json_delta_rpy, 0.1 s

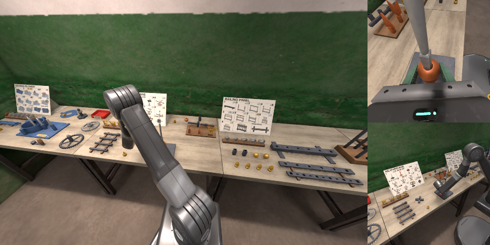R 481 230 79, 23 -70 -67, -95 -31 0, 54. Base. Head 7 38. Camera -83 13 736, 79 10 -61, 12 -99 0

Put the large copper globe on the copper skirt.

{"arm": {"grip": 0.66}}
